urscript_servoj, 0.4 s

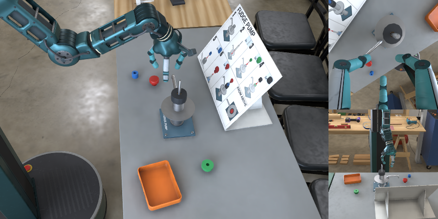R joints 16 27 92 14 -81 161, 566 -115 1022, 0 0 -100, -100 -9 -1, 67, tips 0 -42 153, 36 21 152, -37 21 152. Torso joints 811. Base. Camera 232 -889 1817, 25 59 -77, 93 -37 2
servoj([0.2876, 0.4710, 1.6005, 0.2496, -1.4106, 2.8064])
rq_move(139)
set_thumb([0.000, -0.042, 0.153])
set_index([0.036, 0.021, 0.152])
set_middle([-0.037, 0.021, 0.152])
set_torso([0.811])
set_base([0.000, 0.000, 0.0000])

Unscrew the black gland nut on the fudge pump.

servoj([0.3818, 0.6007, 1.5029, 0.1855, -1.4322, 2.8890])
